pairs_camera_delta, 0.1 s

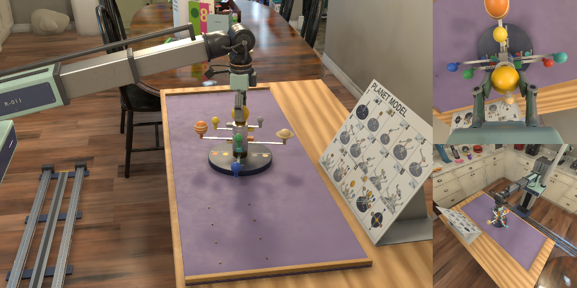R 72 -93 1561, 1 89 46, 18 -46 87, 51. Camera 819, -2 -88 -47

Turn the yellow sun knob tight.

position x=+0 y=+1 z=+1 rotation rx=+0.6 ry=+29.6 rz=+15.6 grip=-10
